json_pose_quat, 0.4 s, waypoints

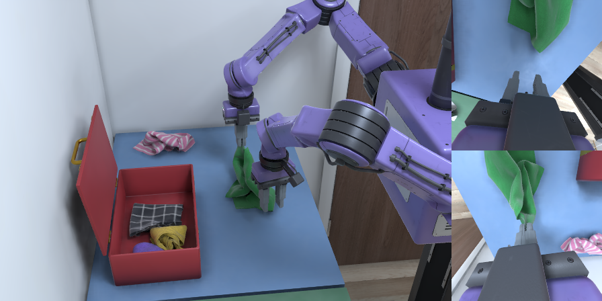R 444 -300 119, 0 0 -100, 100 9 0, 2. L 390 -66 81, 0 0 -100, -96 -27 0, 32. Base. Camera 560 856 890, -5 -82 -57, -100 7 -2
{"right": {"position": [0.444, -0.300, 0.119], "rotation": [0.000, 0.675, 0.738, -0.002], "gripper": 0.002}, "left": {"position": [0.390, -0.066, 0.081], "rotation": [0.001, -0.798, 0.603, 0.001], "gripper": 0.032}, "base": [0.000, 0.000, 0.000]}

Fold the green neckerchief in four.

{"right": {"rotation": [0.001, 0.675, 0.738, -0.004]}, "left": {"position": [0.389, -0.084, 0.073], "rotation": [0.001, -0.755, 0.656, 0.001], "gripper": 0.029}}
